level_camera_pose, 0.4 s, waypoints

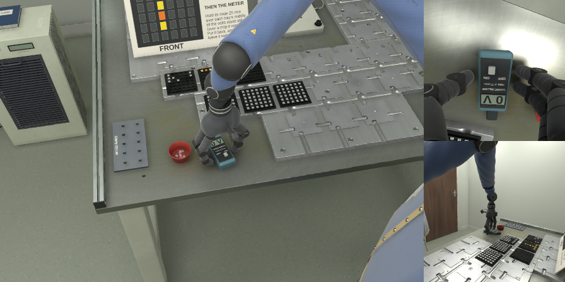R -6 1021 795, 0 100 -1, -92 -1 -40, 66, tips 0 -45 176, 15 43 178, -15 43 178. Base. Camera 1046, -3 77 63, 100 3 0
R499755449500600499408499460066t500500500i500500500m500500500 B500500500

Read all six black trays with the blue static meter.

R499750449500600499408499460067t500499500i500501500m500501500
